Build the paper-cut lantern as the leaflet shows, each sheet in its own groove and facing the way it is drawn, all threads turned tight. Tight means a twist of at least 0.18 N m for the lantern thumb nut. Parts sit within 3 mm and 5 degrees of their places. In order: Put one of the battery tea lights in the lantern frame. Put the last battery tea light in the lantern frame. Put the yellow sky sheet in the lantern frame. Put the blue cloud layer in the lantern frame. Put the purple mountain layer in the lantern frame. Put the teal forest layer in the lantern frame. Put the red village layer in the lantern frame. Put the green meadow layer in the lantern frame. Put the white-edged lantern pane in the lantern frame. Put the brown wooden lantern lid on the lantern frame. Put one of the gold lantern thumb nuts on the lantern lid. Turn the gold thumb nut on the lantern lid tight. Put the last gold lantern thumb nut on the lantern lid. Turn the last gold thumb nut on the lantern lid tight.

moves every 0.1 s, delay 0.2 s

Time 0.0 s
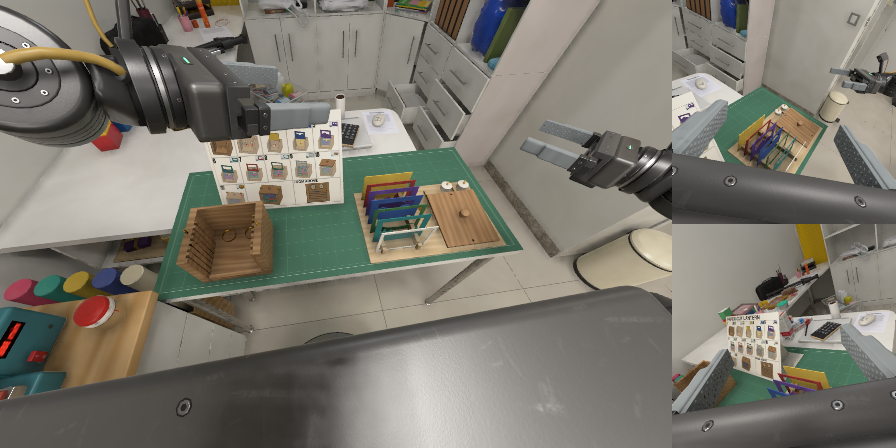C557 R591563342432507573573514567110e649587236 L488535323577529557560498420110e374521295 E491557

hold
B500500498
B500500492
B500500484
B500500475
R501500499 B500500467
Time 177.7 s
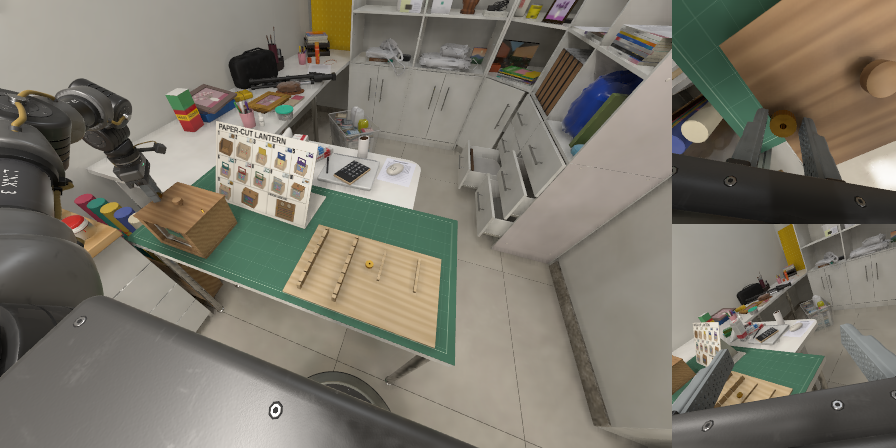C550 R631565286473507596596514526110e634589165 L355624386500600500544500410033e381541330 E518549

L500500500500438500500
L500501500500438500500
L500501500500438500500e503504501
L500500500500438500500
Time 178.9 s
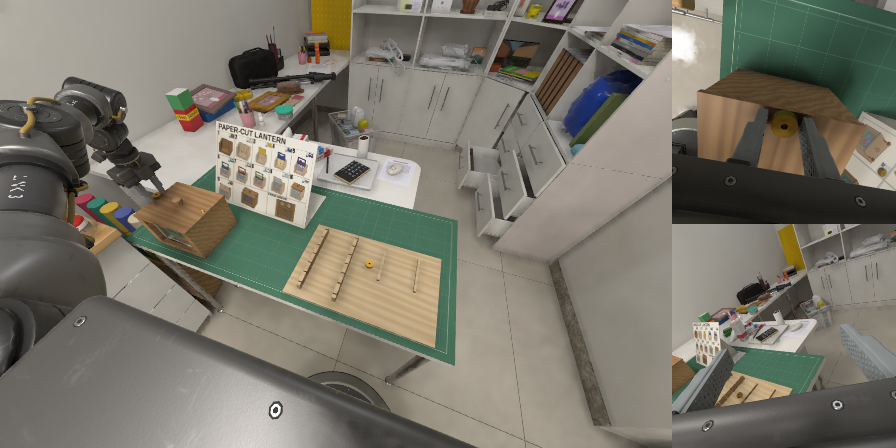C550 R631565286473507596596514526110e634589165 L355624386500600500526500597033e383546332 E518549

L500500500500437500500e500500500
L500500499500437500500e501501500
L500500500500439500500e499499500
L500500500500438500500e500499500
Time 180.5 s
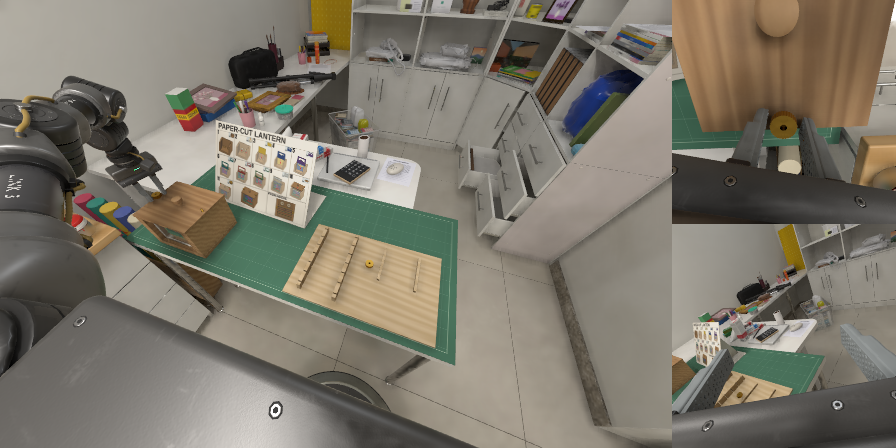C550 R631564286473507596596514526110e635588165 L355623386500600500441500419033e382545332 E518549

L500500500
hold
hold
L500500500500504500500
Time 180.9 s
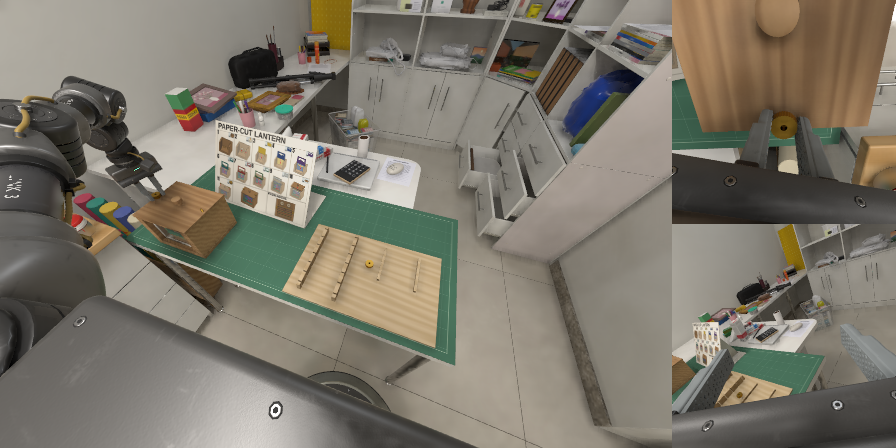C550 R631564286473507596596514526110e634588165 L355623386500600500441500419025e382545331 E518549

L500500500500523500500
L500500500499545500500
L500500500499561500500
L500500500499564500500
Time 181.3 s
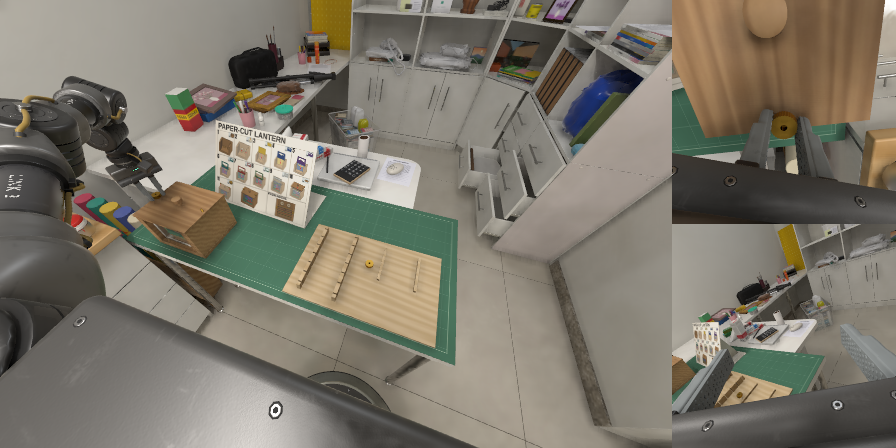C550 R631564286473507596596514526110e634588165 L355623386500600500429500430024e382545331 E518549

L500500500500564500500
L500500500500565500500
L500500500500565500500
L500500500500564500500e500499500
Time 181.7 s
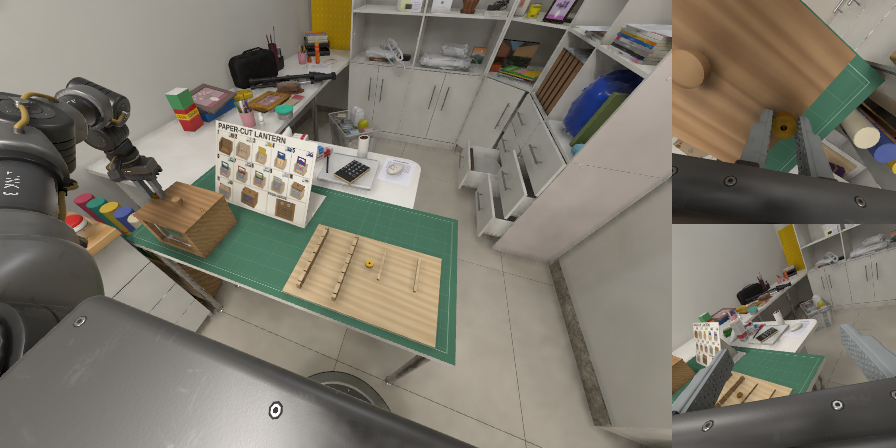C550 R631564286473507596596514526110e634588165 L355623386500600500400500504024e382543331 E518549

L500500500500565500500
L501500500500565500500e502502501
L501500500500564500500
L501500500500564500500e502502501
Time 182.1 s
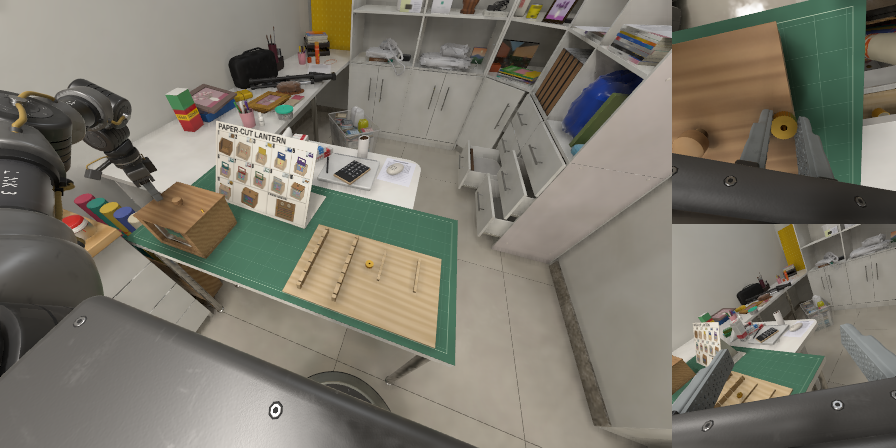C550 R631565286473507596596514526110e634589165 L355624386500600500436500577024e381542330 E518549

L501499500500564500500
L501499500500565500500e499500500
L501499500500565500500e501501501
L501499499500565500500
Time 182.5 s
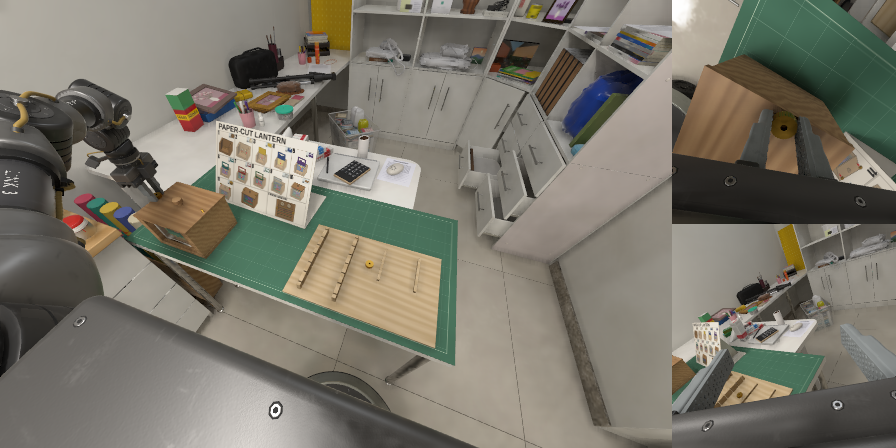C550 R631565286473507596596514526110e634589165 L355624386500600500514500599024e382542330 E518549

L501499499500565500500e500501500
L501499499500565500500
L501499499500564500500e501503501
L501499499500564500500
